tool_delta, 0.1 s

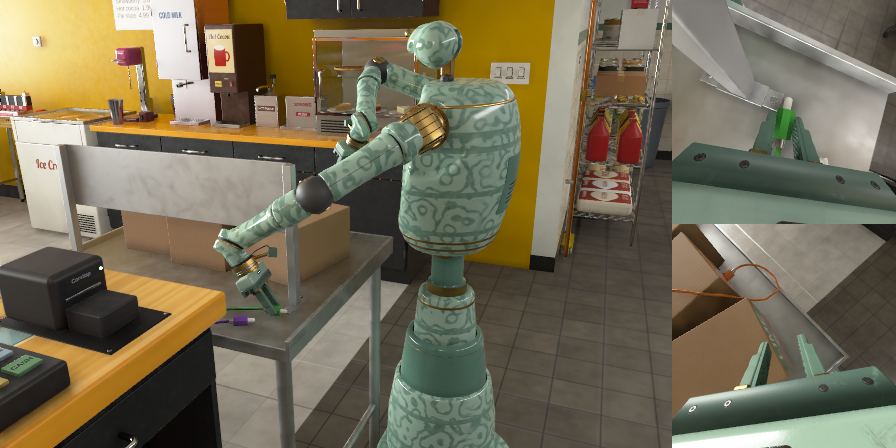R 14 471 1908, -33 83 45, 81 1 59, 38. L -182 732 1440, 51 85 -12, -23 0 -97, 23. Base. Camera 750, -1 33 95, 100 2 0

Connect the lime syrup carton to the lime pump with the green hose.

R500500500 L520506479500500500477 B500500500
